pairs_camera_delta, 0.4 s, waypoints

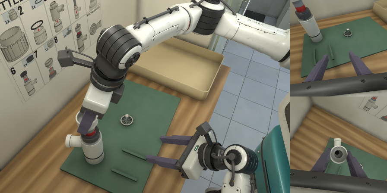R -149 59 598, -40 56 72, 14 -74 66, 53. L 39 162 718, -69 7 72, 55 -61 58, 70. Base. Camera 711, 7 -65 -75

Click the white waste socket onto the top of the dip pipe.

R: position x=-1 y=+11 z=+13 rotation rx=+0.1 ry=+0.5 rz=-0.5 grip=-10 | L: position x=+0 y=+0 z=+0 | base forward=+0 left=+0 turn_left=+0.0
